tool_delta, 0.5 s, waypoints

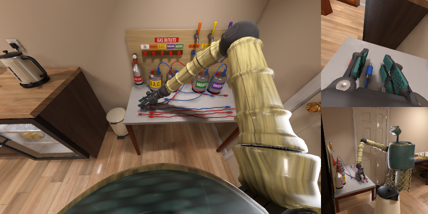R -154 616 626, -82 57 -1, -1 0 100, 43. Base. Camera 686, 0 72 69, 100 0 0

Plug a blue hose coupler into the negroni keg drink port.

R468498521502500499486 B500500500
